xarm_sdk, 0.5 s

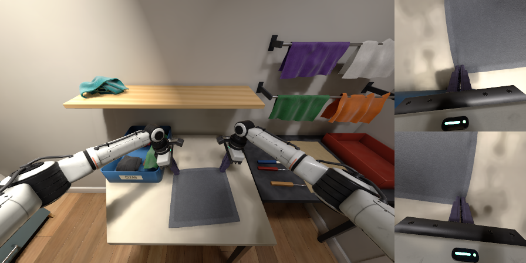R 568 -130 17, -1 22 -98, 100 7 0, 4. L 553 103 17, 3 -23 -97, -100 -7 -1, 4. Base. Head 0 38. Camera 154 0 577, 79 0 -61, 0 -100 0
right.set_servo_cartesian([568.5, -130.0, 16.9, 179.8, -12.8, 94.3])
right.set_gripper_position(27)
left.set_servo_cartesian([552.7, 102.7, 17.0, -179.2, -13.3, -86.0])
left.set_gripper_position(26)
base.move(0.0, 0.0, 0.0)
head.move(-0.1, 37.8)

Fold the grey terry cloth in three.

right.set_servo_cartesian([567.9, -131.0, 17.9, 179.7, -12.7, 94.0])
left.set_servo_cartesian([551.7, 103.5, 17.1, -179.1, -13.0, -86.1])
left.set_gripper_position(28)
